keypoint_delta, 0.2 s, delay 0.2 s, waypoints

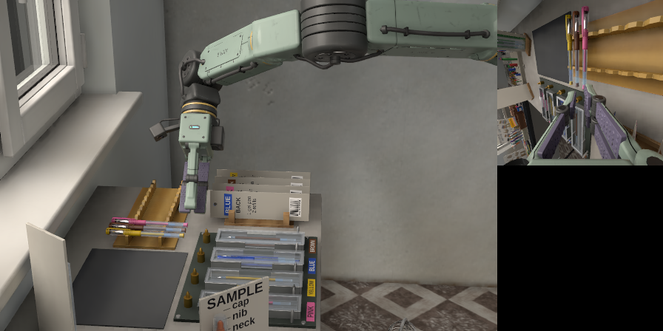R -98 580 1208, -6 74 -67, 6 67 74, 14. Base. Camera 633, 0 39 92, 100 0 0

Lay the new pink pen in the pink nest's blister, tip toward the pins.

R487513509496491493496493491 B500500500
